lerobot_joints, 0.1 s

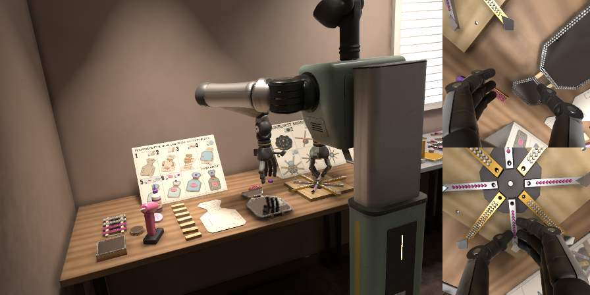R joints 85 34 -110 111 -69 -12 120, 430 -141 43, -1 2 -100, 70 71 0, 4, tips 0 -14 144, 23 8 146, 0 7 146, -23 8 146. L joints 94 34 -113 117 -69 -7 124, 431 149 90, 0 0 -100, -68 73 0, 71, tips 0 45 145, 23 -44 147, 0 -44 146, -23 -43 147. Torso joints 759. Base. Camera -828 753 605, 92 -29 -25, -32 -94 -10
{"right_j1.pos": 84.6, "right_j2.pos": 33.6, "right_j3.pos": -110.2, "right_j4.pos": 111.2, "right_j5.pos": -68.8, "right_j6.pos": -11.5, "right_j7.pos": 120.3, "right_grip.pos": 3, "right_thumb_x.pos": 0.0, "right_thumb_y.pos": -14.2, "right_thumb_z.pos": 144.2, "right_index_x.pos": 23.0, "right_index_y.pos": 7.9, "right_index_z.pos": 146.2, "right_middle_x.pos": 0.0, "right_middle_y.pos": 7.5, "right_middle_z.pos": 146.0, "right_ring_x.pos": -23.0, "right_ring_y.pos": 7.7, "right_ring_z.pos": 145.9, "left_j1.pos": 94.0, "left_j2.pos": 34.1, "left_j3.pos": -113.5, "left_j4.pos": 116.8, "left_j5.pos": -69.3, "left_j6.pos": -6.6, "left_j7.pos": 123.5, "left_grip.pos": 56, "left_thumb_x.pos": 0.0, "left_thumb_y.pos": 45.1, "left_thumb_z.pos": 145.0, "left_index_x.pos": 23.0, "left_index_y.pos": -43.9, "left_index_z.pos": 146.8, "left_middle_x.pos": 0.0, "left_middle_y.pos": -43.6, "left_middle_z.pos": 146.4, "left_ring_x.pos": -23.0, "left_ring_y.pos": -43.4, "left_ring_z.pos": 146.5, "t1.pos": 759.3, "forward.pos": 0.0, "left.pos": 0.0, "turn_left.pos": 0.0}

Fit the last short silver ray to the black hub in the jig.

{"right_j1.pos": 84.4, "right_j2.pos": 33.6, "right_j3.pos": -110.3, "right_j4.pos": 111.0, "right_j5.pos": -68.6, "right_j6.pos": -11.7, "right_j7.pos": 120.2, "right_grip.pos": 0, "right_thumb_x.pos": 0.0, "right_thumb_y.pos": 10.1, "right_thumb_z.pos": 131.4, "right_index_x.pos": 23.0, "right_index_y.pos": -4.2, "right_index_z.pos": 140.6, "right_middle_x.pos": 0.0, "right_middle_y.pos": -4.5, "right_middle_z.pos": 140.3, "right_ring_x.pos": -23.0, "right_ring_y.pos": -3.3, "right_ring_z.pos": 140.8, "left_j1.pos": 94.0, "left_j2.pos": 34.1, "left_j3.pos": -113.5, "left_j4.pos": 116.8, "left_j5.pos": -69.3, "left_j6.pos": -6.6, "left_j7.pos": 123.5, "left_grip.pos": 57, "left_thumb_x.pos": 0.0, "left_thumb_y.pos": 45.2, "left_thumb_z.pos": 145.0, "left_index_x.pos": 23.0, "left_index_y.pos": -44.2, "left_index_z.pos": 146.8, "left_middle_x.pos": 0.0, "left_middle_y.pos": -43.5, "left_middle_z.pos": 146.4, "left_ring_x.pos": -23.0, "left_ring_y.pos": -44.4, "left_ring_z.pos": 146.5, "t1.pos": 759.3, "forward.pos": 0.0, "left.pos": 0.0, "turn_left.pos": 0.0}
